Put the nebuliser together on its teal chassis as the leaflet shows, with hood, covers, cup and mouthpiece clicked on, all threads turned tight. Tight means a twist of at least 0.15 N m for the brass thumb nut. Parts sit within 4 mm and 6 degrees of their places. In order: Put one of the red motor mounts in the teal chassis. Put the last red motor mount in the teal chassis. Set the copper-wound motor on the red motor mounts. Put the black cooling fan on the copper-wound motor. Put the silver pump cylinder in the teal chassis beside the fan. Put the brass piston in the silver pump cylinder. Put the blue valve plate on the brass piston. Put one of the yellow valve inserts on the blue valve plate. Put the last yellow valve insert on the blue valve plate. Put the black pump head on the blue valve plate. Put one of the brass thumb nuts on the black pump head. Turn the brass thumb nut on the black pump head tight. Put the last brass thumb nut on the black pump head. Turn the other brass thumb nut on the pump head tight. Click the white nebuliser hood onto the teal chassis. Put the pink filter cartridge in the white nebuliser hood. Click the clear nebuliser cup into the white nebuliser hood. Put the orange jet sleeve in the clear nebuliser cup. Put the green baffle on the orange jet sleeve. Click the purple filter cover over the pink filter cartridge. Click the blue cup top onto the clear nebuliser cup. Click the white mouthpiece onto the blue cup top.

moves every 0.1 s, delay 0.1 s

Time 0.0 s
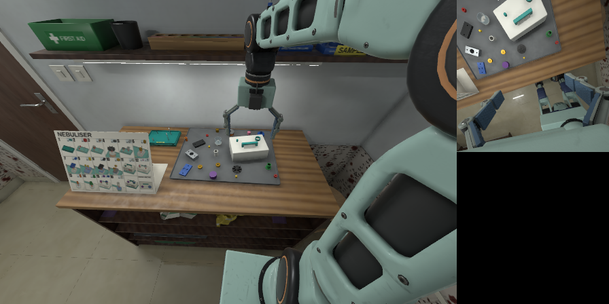C545 R519583354500600501599500486138e537501269

hold
R501506500500499500500
R502517500500498500492
R506528502501493500500
R512537504503487500476
R516538505504484500500
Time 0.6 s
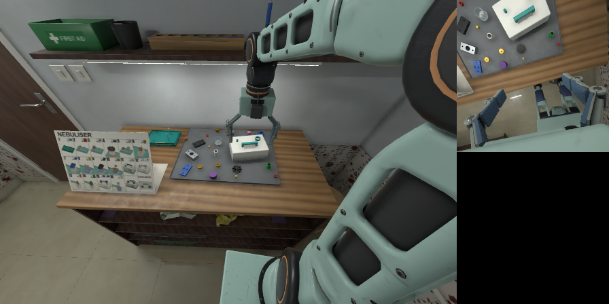C545 R521593355500600502600500494128e537501270

R517532505504483500473
R517525505504482501500
R517519505504482501481
R518516505505482501500
R517514505504482501480
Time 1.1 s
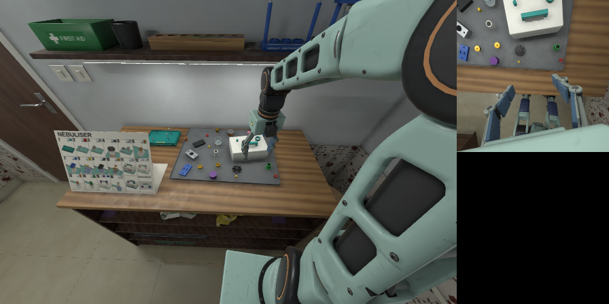C545 R531609358497600509595500531084e540502272

R517512505504482501500
R517511506504482502481
R517511506503482502500
R517512505503482502481
R517512505503482502500
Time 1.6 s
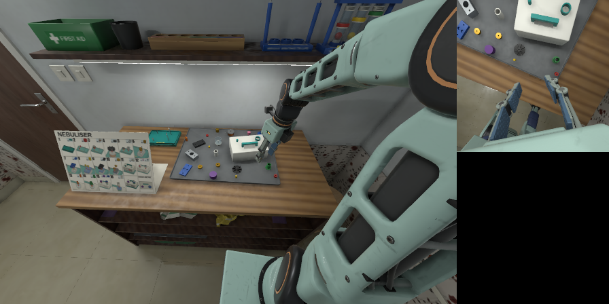C545 R541616361489599513579500562054e545503276

R517512505503482503486
R517513506503482503500
R516514505503482503500
R516515505503482503500
R517516505502482503500
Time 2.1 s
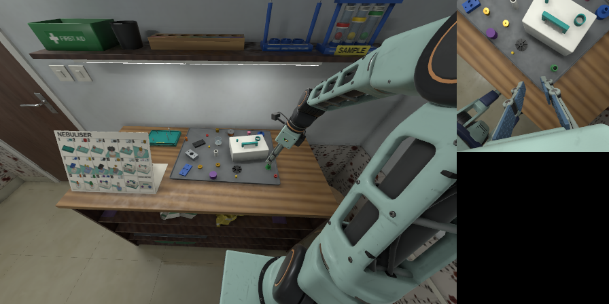C545 R550623364479597513553500585040e555507283

R517519505502482503500
R517520505502482503500
R517524505502482503500
R517528505501482504500
R515534505501483504500
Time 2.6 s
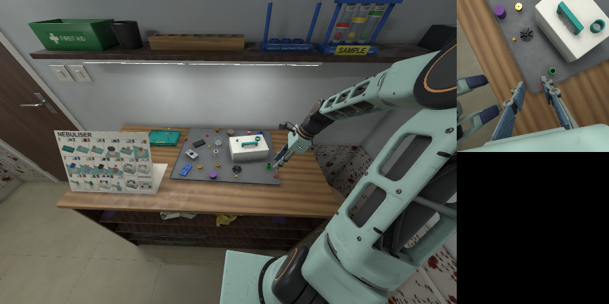C545 R560635366469595506520500598040e572517293

R513540504501486503500
R509536502501490501500
R504524501
R501513500
R500505500500500500500
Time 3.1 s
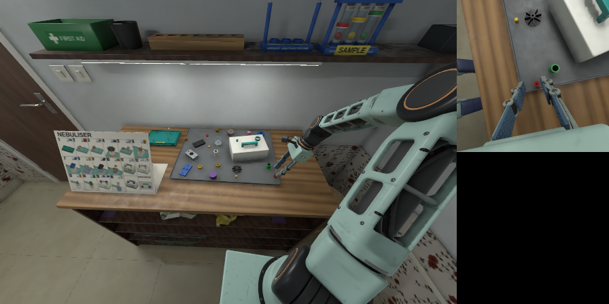C545 R564651368466594502505500600040e582528301

hold
hold
R500501500
R499506503
R499512506501501499500
R499517505
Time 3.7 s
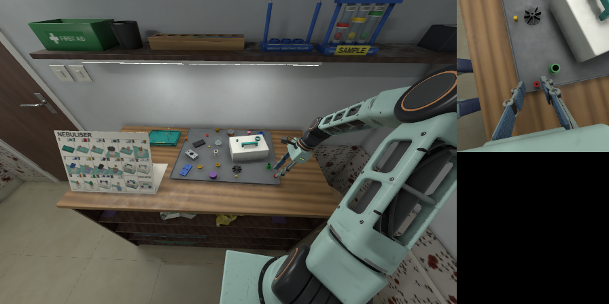C545 R564653369466594502505500600040e582530303

R500518501
R500514500
R500510500
R500506500
R500504500
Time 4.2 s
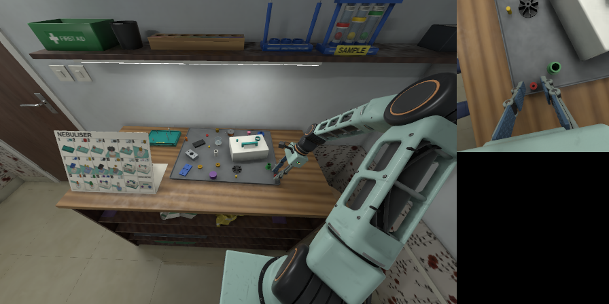C545 R564661369466594502505499600040e584534306

R500502500
hold
R500500500500500500460
hold
hold
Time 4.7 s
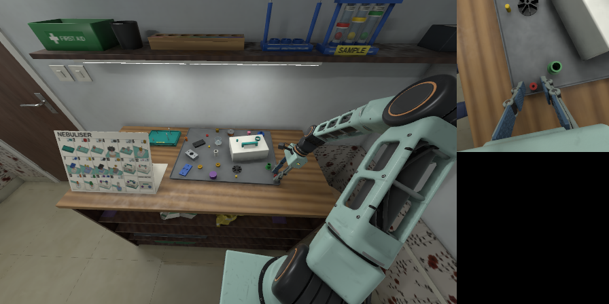C545 R564662369466594503505499600037e584534306

hold
hold
hold
hold
hold
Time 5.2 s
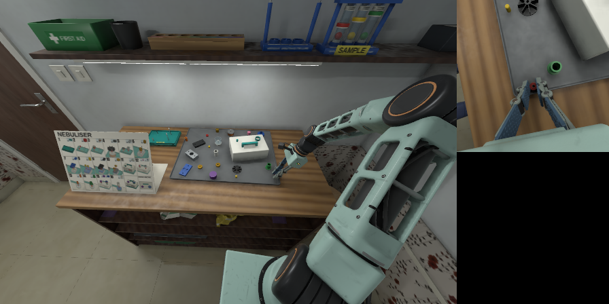C545 R564662369466594503505499600017e584534306

R500488500
R500474502500501500500
R498462509500505500500
R496458518500509501500
R495459527499513501500
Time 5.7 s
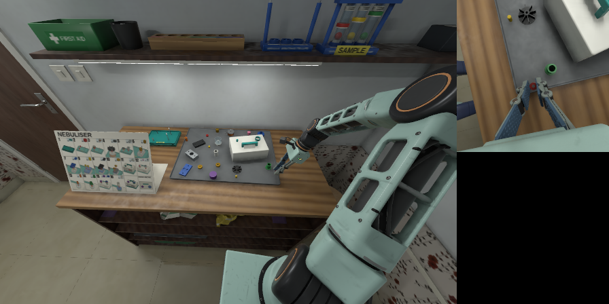C545 R564652371466594504509499600017e581528303

R495465532499517500500
R495471534500519500500
R494475534501518500500
R494479534501518500500
R494482535500519500500
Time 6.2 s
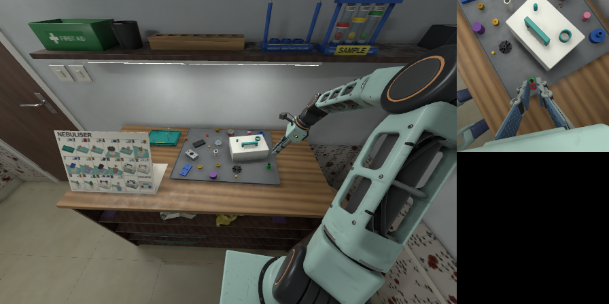C545 R560631390469594515541499591017e571523304

R494484535500519500500
R494486533501518500500
R495489528501515499500
R497491523501512499500
R498496513500507500500
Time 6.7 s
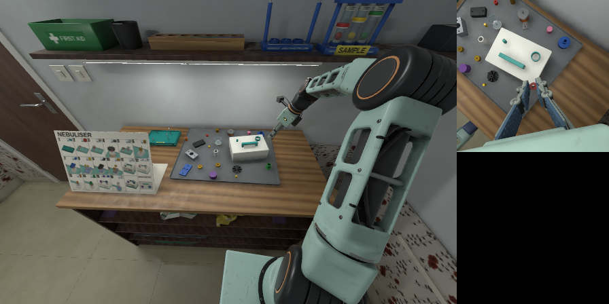C545 R558623407476594524568499573017e564525310

R500499504
hold
R500500499501500500500
hold
hold
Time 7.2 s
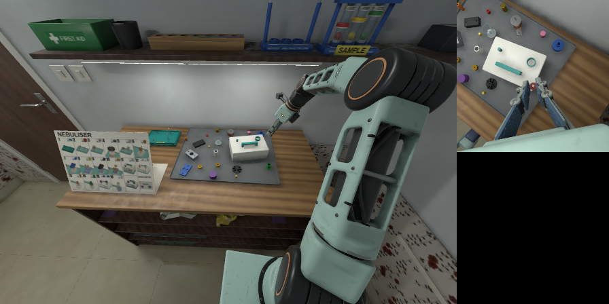C545 R557623409476594525571499570017e563525310

B500501501
B498505508
B494513519
B491519528
B491521531
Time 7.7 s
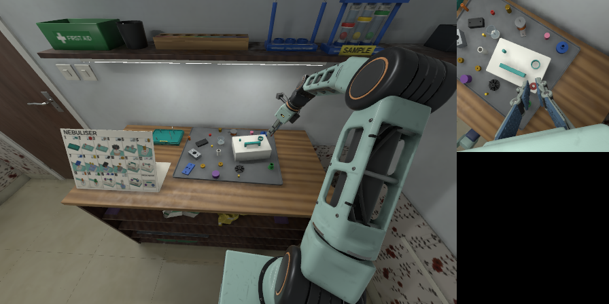C545 R557623409476594525571500570017e561525311

B493517525
B497508513
B499502503
B500502499
B501505499
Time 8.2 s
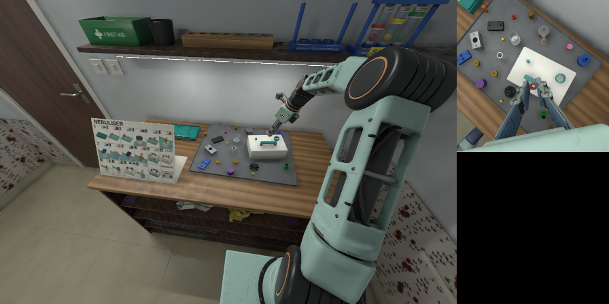C545 R557623409477594525571499570017e563525310

B501508500
R499500501 B500511500
B500514500
B500517500
B500519500
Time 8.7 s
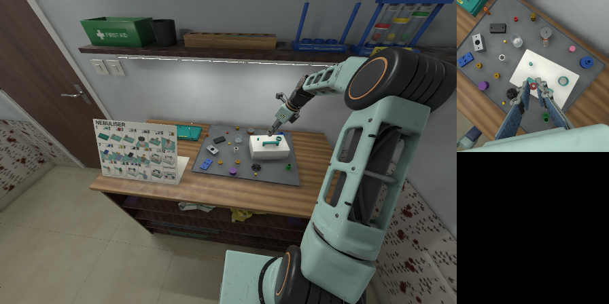C545 R557623409476594525571499570017e562525311

B500520500
B501522500
B501525500
B501528500
B500529500
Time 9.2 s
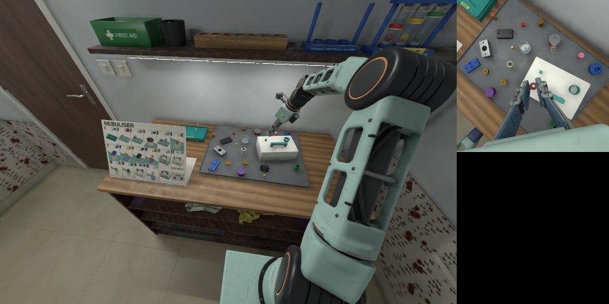C545 R557623409476594525571499570017e562525311

B500530500
B500532500
B501534500
B501535500
B501536500
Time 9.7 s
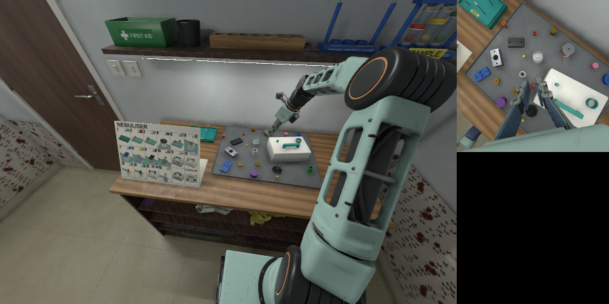C545 R557623409476594525571499570017e561525311

B501537500
B501537500
B501538500
B500539500
B500540500
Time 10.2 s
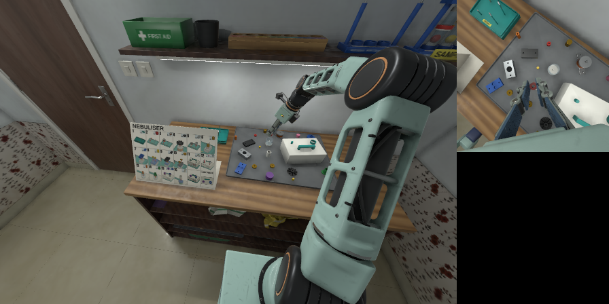C545 R557623409476594525571499570017e561525311

B501539500
B501539499
B501539499
B501539500
B501538500
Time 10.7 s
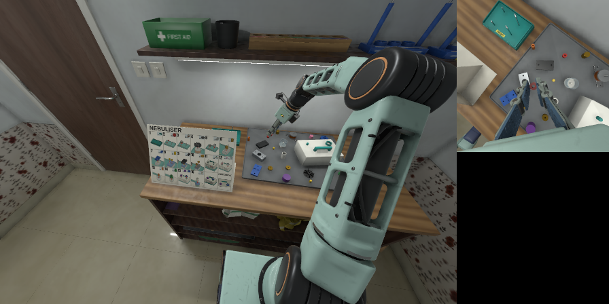C545 R557623409476594525571499570017e561525311

B501537500
B500536500
B500535500
B501534500
B501533500
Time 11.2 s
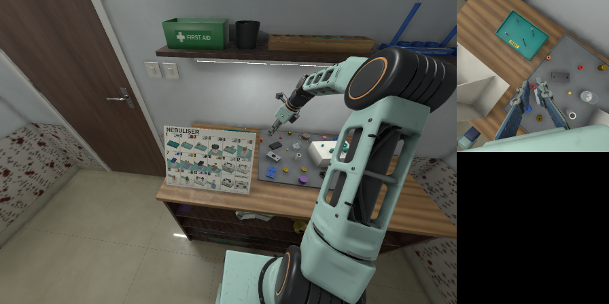C545 R557623409476594525571499570017e562525311

B501532500
B500529500
B500527500
B501525500
B501523500
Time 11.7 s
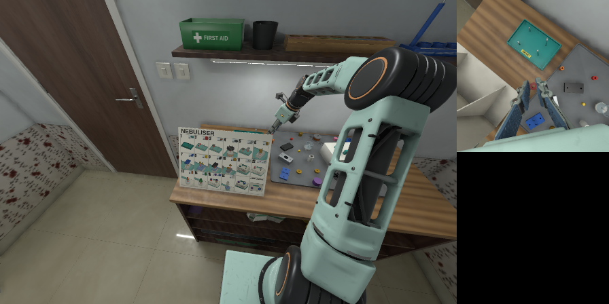C545 R557623409476594525571499570017e562525311

B500521500
B500519500
B500516500
B501514500
B501512500
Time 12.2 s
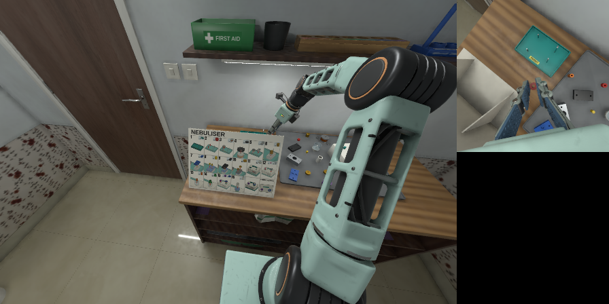C545 R557623409477594525571499570017e563525311

B500509500
B500506500
B500504500
hold
hold
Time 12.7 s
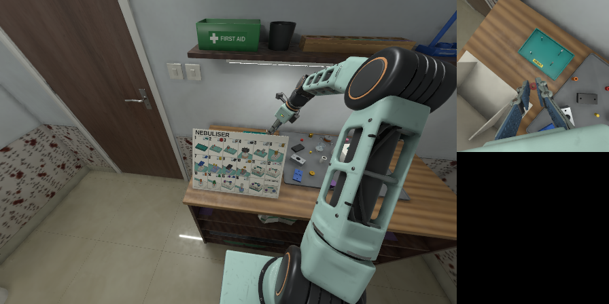C545 R557623409476594525571499570017e563525311

hold
R496500509500505500500
R491500519500510500500
R487503528500514500500
R486507532500516500500
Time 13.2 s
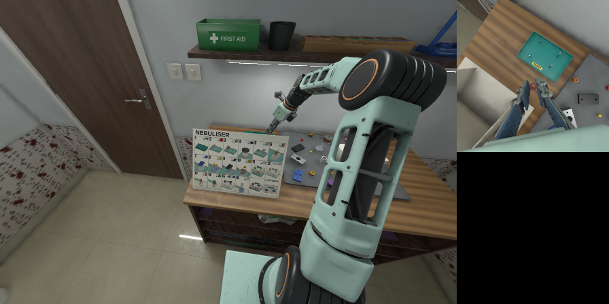C545 R555623415479594527578500562017e560528315

R486510533500517499500
R486512534501518499500
R485513533501518499500
R485514534501517500500
R485517534501517500500
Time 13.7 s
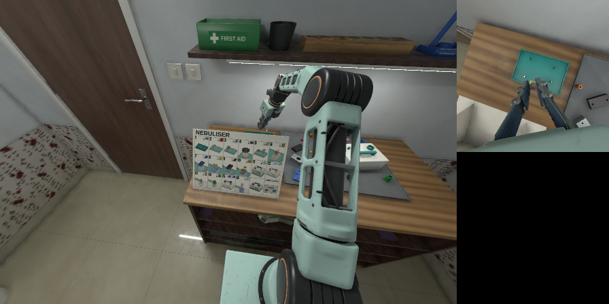C545 R547629433489594532594500534017e548540328

R486522533501518499500
R487528531501517499500
R488533527502514500500
R493533517502508500500
R498527508501504500500
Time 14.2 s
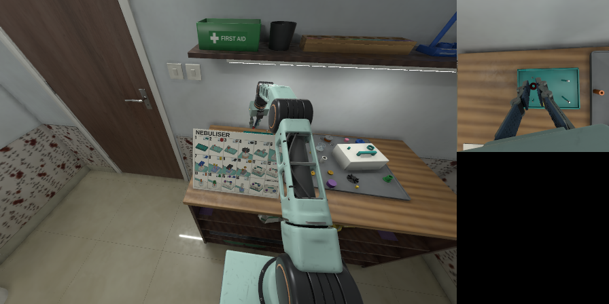C545 R540643449498594534600500505017e538561340

R500515502
R500505500
hold
hold
R501502504
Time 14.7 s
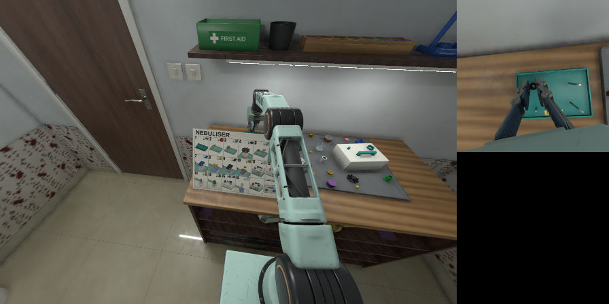C545 R539649450499594535600500503017e538564341

R501504507
R501505505
R500504502
R500504501
R500505500
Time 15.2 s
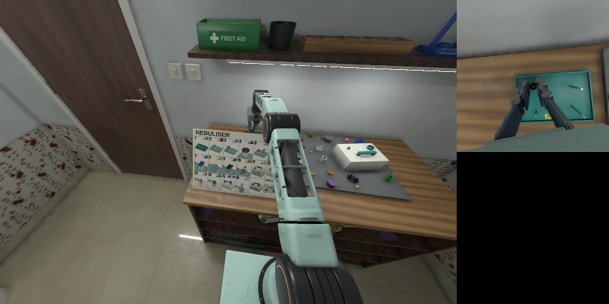C545 R540651452499594534600500503017e538569342

R500504500
R500503500
hold
hold
hold
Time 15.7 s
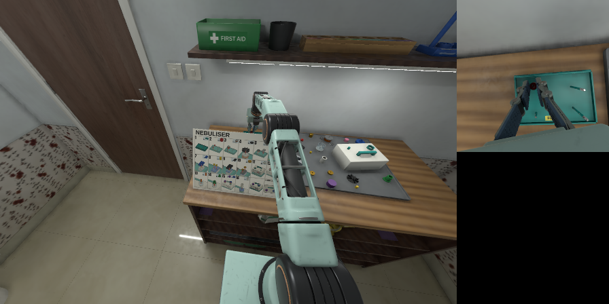C545 R540653452499594535600500503017e538569342

R500508499
R500515499
R500513500
R500504500500500500511
R500500500
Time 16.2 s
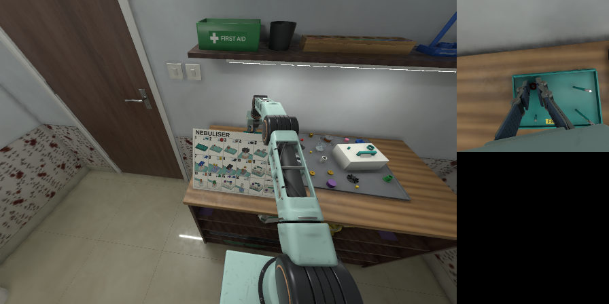C545 R540657452499594535600500503017e538571343

hold
hold
hold
hold
R500490500
R501479500
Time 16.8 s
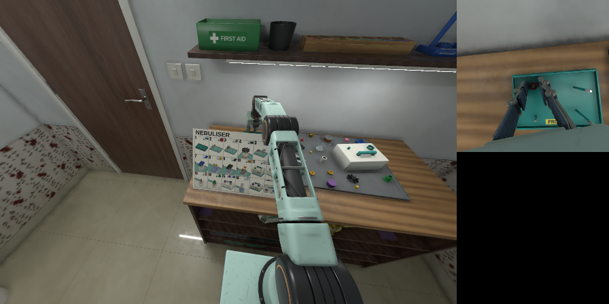C545 R540657452499594535600500503028e538571343

R504472500500501500500
R509473499500503500512
R520475497501506500500
R531478495502509500500
R533483495502510500500
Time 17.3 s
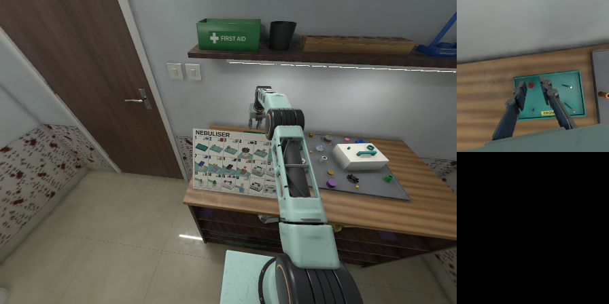C545 R546643451502593536600500496040e541560339

R529490496501508500500
R516496498501505500500
R505499499
hold
hold
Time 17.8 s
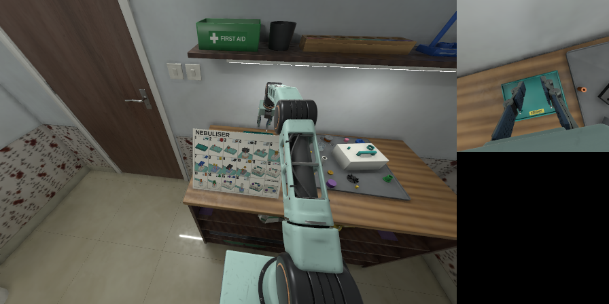C545 R556639449505592538599500486040e543556338

hold
B500498500
B500493500
B500488500
B501483500
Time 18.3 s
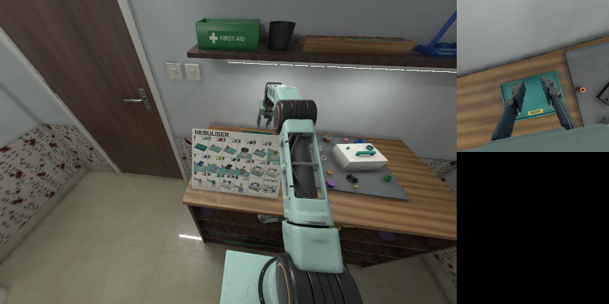C545 R556639449505592538599500486040e543556338

B501479500
B501475500
B500472500
B500469500
B501467500
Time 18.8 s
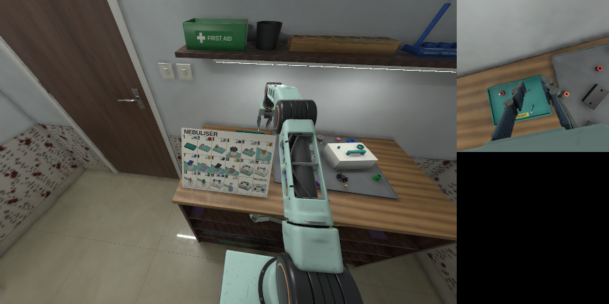C545 R556639449505592538599500486040e543556338

B501465500
B501464500
B501463500
B501465500
B501465500
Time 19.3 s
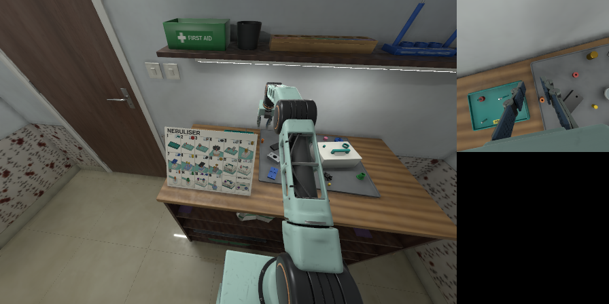C545 R556639449505592538599500486040e543556338

B501466501
B501469501
B501472500
B501475500
B500479500
